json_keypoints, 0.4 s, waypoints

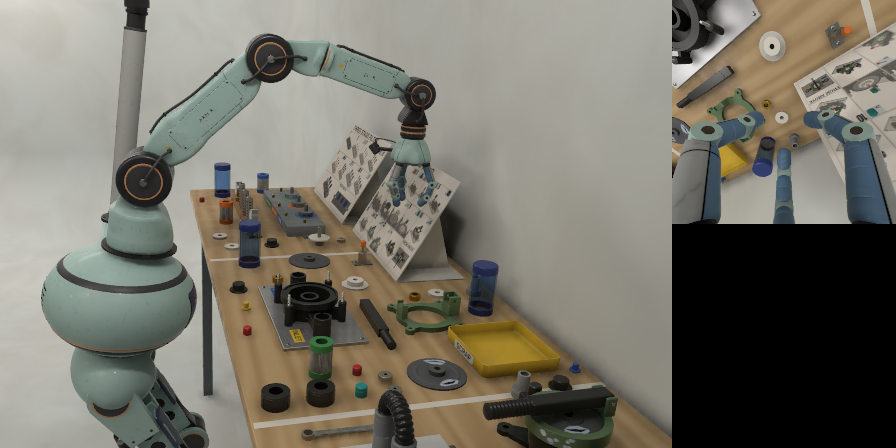R 582 -55 233, -1 0 -100, 89 46 -1, 52, tips 0 -34 147, 29 17 146, -29 17 146. Base. Camera -15 -1473 641, 27 91 -30, 96 -27 5
{"arm": {"points": [583.0, -54.9, 352.7, 549.7, -71.7, 233.0, 613.9, -38.8, 232.3], "thumb": [0.0, -34.5, 146.7], "index": [29.3, 16.9, 146.4], "middle": [-29.3, 17.0, 146.4]}, "base": [0.0, 0.0, 0.000]}

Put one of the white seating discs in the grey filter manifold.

{"arm": {"points": [658.6, -109.8, 224.6, 621.1, -114.5, 105.0, 693.3, -105.8, 104.2], "thumb": [0.0, -34.7, 146.7], "index": [30.1, 16.8, 147.0], "middle": [-30.1, 17.7, 147.0]}}
